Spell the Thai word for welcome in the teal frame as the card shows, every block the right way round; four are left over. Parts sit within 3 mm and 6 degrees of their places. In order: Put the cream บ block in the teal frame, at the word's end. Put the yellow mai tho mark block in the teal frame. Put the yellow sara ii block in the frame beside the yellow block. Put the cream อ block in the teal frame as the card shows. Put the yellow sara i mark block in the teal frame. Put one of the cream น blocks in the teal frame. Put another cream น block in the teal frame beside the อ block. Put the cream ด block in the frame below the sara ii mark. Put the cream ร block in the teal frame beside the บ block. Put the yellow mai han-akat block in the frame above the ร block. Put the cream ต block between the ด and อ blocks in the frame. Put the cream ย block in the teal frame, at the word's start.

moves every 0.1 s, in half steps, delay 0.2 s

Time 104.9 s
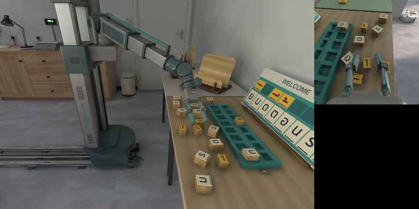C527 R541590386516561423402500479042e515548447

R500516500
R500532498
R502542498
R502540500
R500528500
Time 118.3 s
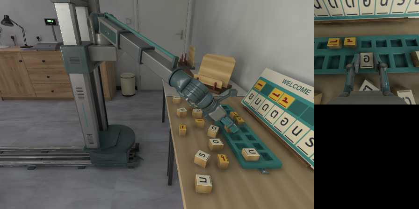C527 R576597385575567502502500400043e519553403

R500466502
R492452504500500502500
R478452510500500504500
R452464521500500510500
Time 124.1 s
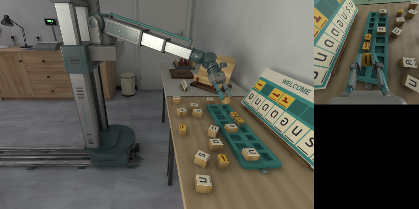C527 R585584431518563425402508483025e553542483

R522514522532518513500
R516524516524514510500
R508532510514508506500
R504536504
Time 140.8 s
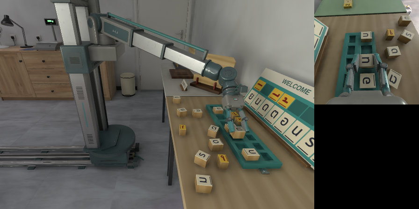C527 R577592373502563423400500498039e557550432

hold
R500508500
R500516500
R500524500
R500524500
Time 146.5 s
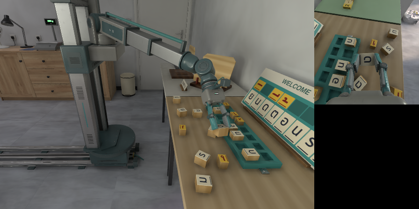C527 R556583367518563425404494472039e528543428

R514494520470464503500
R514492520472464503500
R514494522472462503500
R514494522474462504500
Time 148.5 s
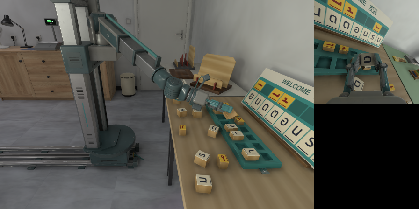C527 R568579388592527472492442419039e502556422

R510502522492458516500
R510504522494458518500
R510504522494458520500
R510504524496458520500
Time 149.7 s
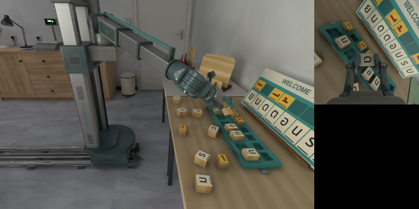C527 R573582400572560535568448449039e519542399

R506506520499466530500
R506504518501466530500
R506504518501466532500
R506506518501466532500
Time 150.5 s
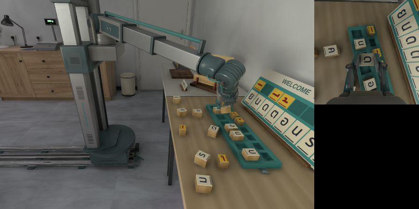C527 R575584407524578557597481485039e547536393

R504522512502482522500
R500530506500490512500
R500534502
R500530500500498502500
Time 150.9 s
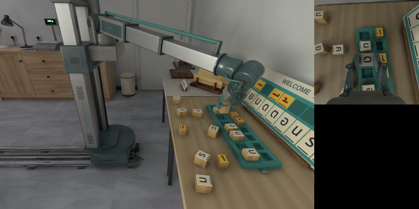C527 R576587409501580560600499500039e558538393

R500522500
hold
hold
hold
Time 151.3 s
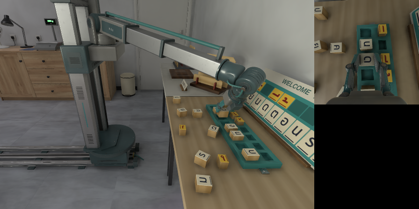C527 R576592410499580560600500501039e559542393

R500508500
R500516500
R500524500
R500526500
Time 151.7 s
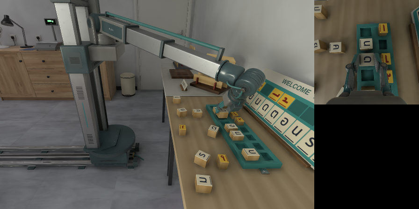C527 R576593410499580560600500501039e559542393

R500518500
hold
hold
hold
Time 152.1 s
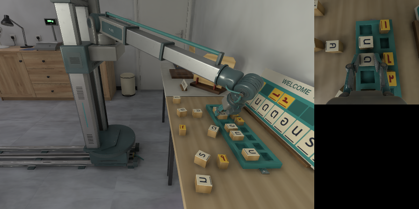C527 R576596410499580560600500501039e559546393

hold
R500502500500500500510
R500502500500500500508
hold
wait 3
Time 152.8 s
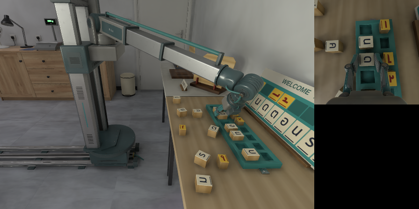C527 R576597410499580560600500501047e559547393

R500488500
R500466500
R496452494500502500500
R488452480502506500500
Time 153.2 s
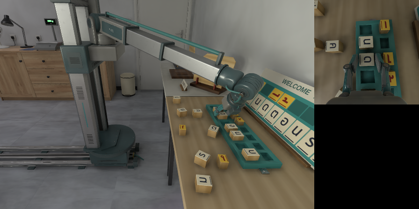C527 R576595410499580560600500501047e559545393

R473466455502514500509
R455482427504522500500
R442492407504528500500
R438498399506532498500
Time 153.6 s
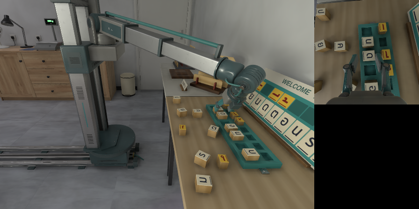C527 R573588405503579561600500496051e556539390

R438500397504532498500
R438502399504532498500
R438502399504530500500
R436502399504530500500
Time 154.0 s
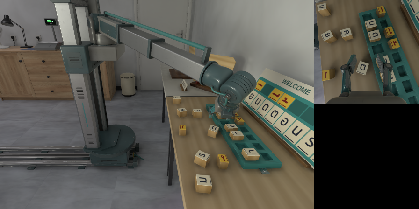C527 R560587384517577561597500474056e537540370

R436502397504530498500
R438500397504532498500
R438502397504532498500
R438504399504532498500
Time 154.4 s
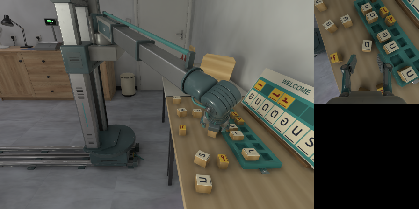C527 R549588366529575559590500456056e520541354

R442508409504528498500
R453510425502522498500
R471512449500514498500
R484512474500508500500
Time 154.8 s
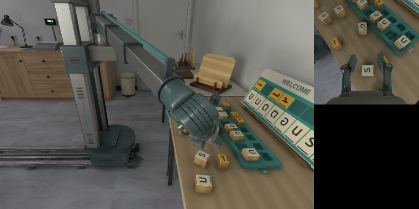C527 R539588351539573555581500442056e508542343

R496508492
hold
R500502500
hold
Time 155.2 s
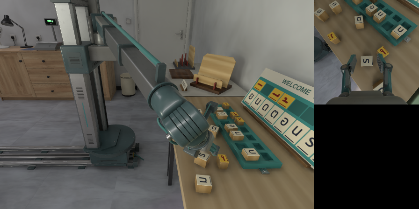C527 R537590346542573553578500438056e503544338

hold
R500516502
R500530502
R502540502
R502538500
R500528500
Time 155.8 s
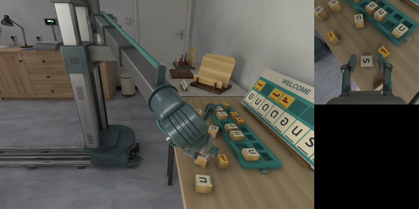C527 R537594346542573553578500438056e503548338

R500518500500500500460
R500510500500500500460
R500506500500500500460
hold
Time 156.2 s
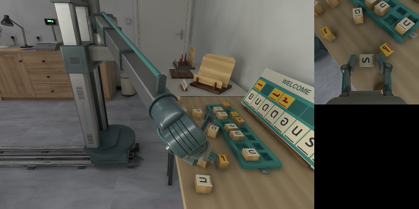C527 R537598346542573553578500438056e503552338

R500502500500500500460
R500500500500500500460
hold
hold
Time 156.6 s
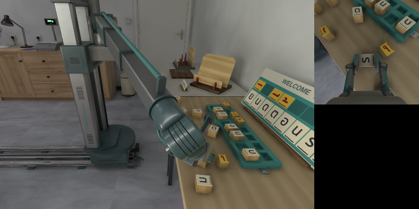C527 R537599346542573553578500438039e503552338

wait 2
R500466500
R500434500500500498500
R502420502498504494500
R506432504496510490500
R514456502492518482500
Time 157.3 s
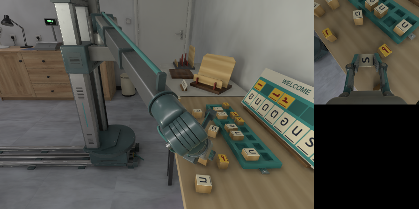C527 R537592346543573553578500438039e502545338

R520474504488526474500
R522486506487532470500
R522492506489534470500
R522494506489536470500
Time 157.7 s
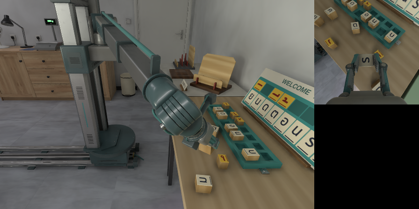C527 R539585346554571546572490431039e498541343

R522494504491536470500
R524492506491536470500
R524492506491538472500
R524494506492538474500
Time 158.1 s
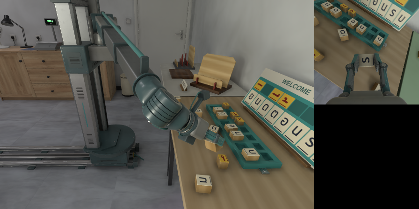C527 R543583348575561527552473419039e491544355

R524494506494540474500
R522492506496540474500
R522494506496540476500
R524494506498542478500
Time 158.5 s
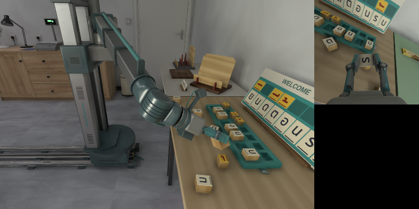C527 R548582349589546502522461411039e488551372

R526494506498542478500
R524496508500544480500
R522496508502544482500
R524496508504544484500
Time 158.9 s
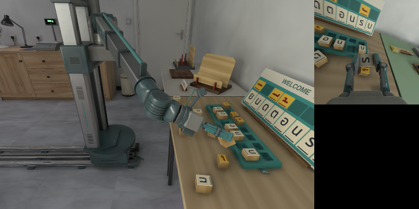C527 R552581350592533478493459409039e490556386

R524496508506544484500
R526500508508544486500
R524500508510544488500
R524500508514544490500
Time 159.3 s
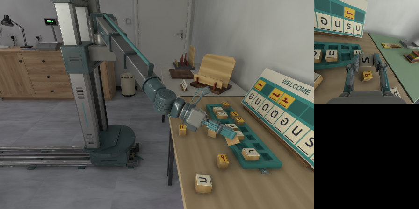C527 R557580351585525454464464414039e497559400

R524500510516544492500
R524502510518544492500
R524504510518544494500
R526504510520542494500
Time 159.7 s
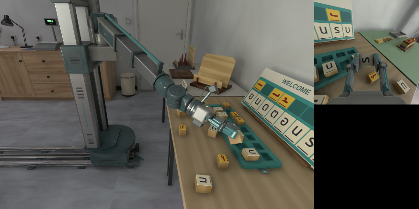C527 R561580353571525434440474425039e508558411

R524504510520542494500
R524504508520542494500
R524506510522542494500
R524506510524540496500
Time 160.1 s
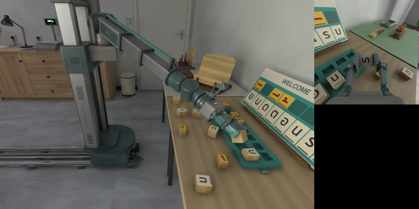C527 R566581355553532421421485441039e521555418

R522508510526540498500
R522508510528538501500
R524508512530536501500
R522508512530536501500
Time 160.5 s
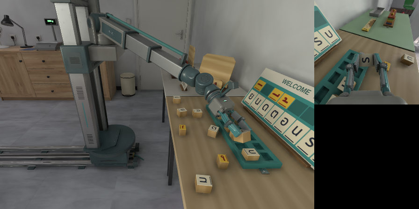C527 R570582356533543416408495461039e536551422

R522508512532534501500
R522510512534532503500
R520510510534530503500
R518516510530526503500
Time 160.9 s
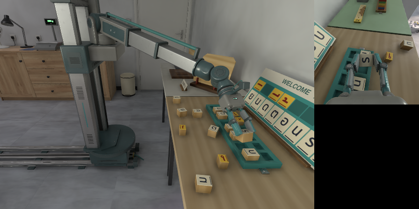C527 R574584359514559421402500482039e549544420

R514524508524520502500
R508532504
R502534500506504500500
R500530500
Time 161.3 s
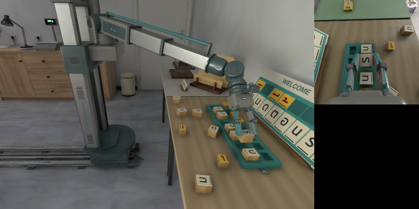C527 R577587360502572431400500497039e558542416

R500520500
R500510500
hold
hold
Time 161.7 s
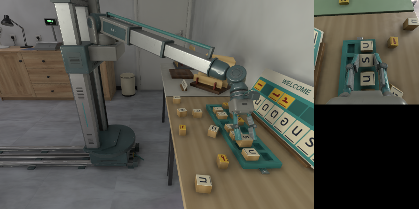C527 R577592360502573432400500498039e558545415

R500508500
R500516500
R500526500
R500526500
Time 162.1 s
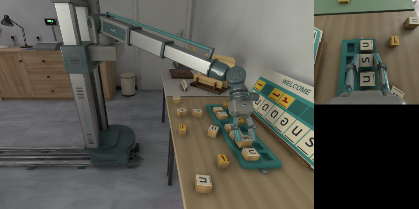C527 R577593360502573432400500498039e558547415

R500518500
hold
hold
R500504500502500500510
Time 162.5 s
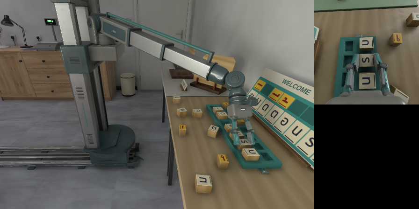C527 R577597360502573432400500498039e558550415

R500504500502500500508
hold
hold
R500494500
R500476500
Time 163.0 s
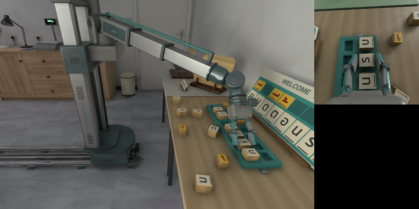C527 R577597360502574432400500498049e558550415

R498456502
R484450508498500500500
R464456517496502500495
R433474535494504500500
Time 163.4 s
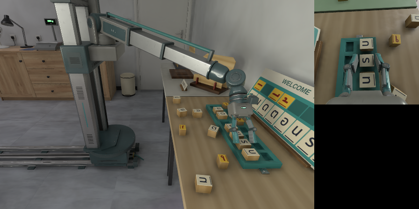C527 R577592361502574432400500498047e557544416

R407488548492506500500
R391496556490506500500
R387500558490506502500
R387500558490506502500
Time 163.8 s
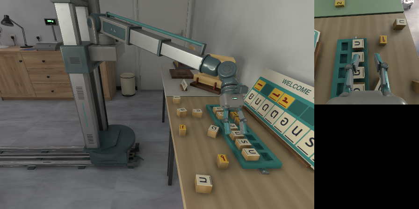C527 R564588367500571430400500500042e543543425

R387500558492508502500
R387502558492508500500
R389506556492508500500
R405510548492506500500
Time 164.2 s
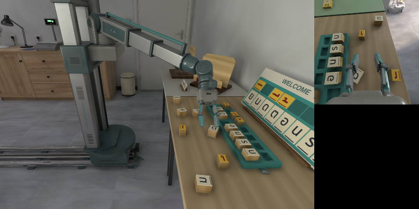C527 R543588378497567426400500504042e525544438

R429512537494504502500
R460512521
R484510508
hold
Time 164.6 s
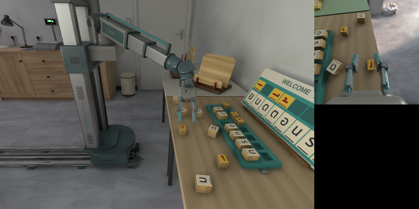C527 R528589385494563423400500507042e514546446

hold
hold
hold
R500516500
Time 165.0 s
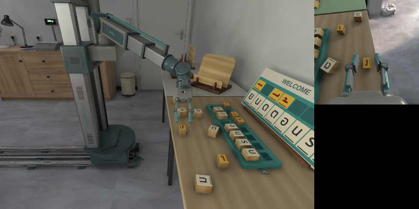C527 R526590386494563423400500508042e513547447

R502532500
R502542500
R502538500
R500528500
R500518500500500500460
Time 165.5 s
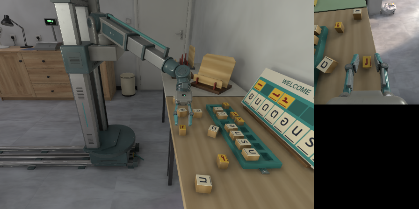C527 R527596386494563423400500508042e513553447

R500510500500500500460
R500506500500500500460
R500502500500500500466
hold
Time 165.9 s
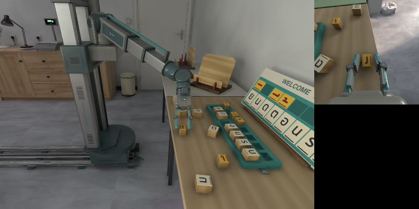C527 R527599386494563423400500508028e513555447

hold
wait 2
R500468500
R502436498
R516420494
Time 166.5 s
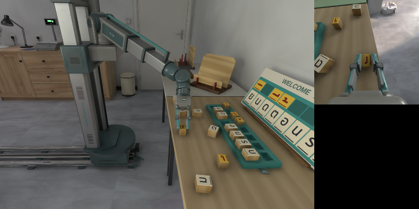C527 R527599386494563423400500508025e513554447

R536432487
R571456473500498500500
R601476460498496500500
R617490452498496500500
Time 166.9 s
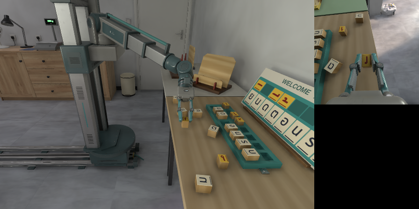C527 R530586385494563423400500508025e518543445

R621494452498496500500
R621498452500494500500
R621498454
R621500452500496498500
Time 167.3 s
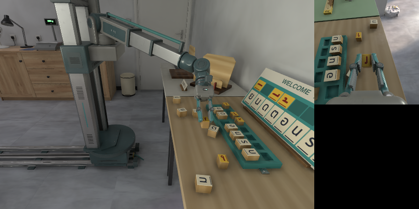C527 R551584377495563422400500505025e538543436

R623500454500496498500
R621502452500494500500
R617506454
R599514462498496500500
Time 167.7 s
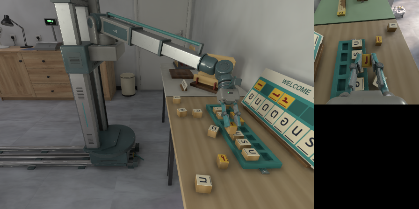C527 R573584368498563422400500503025e558543427

R577524471
R544532485
R518534492500498500500
R504528498
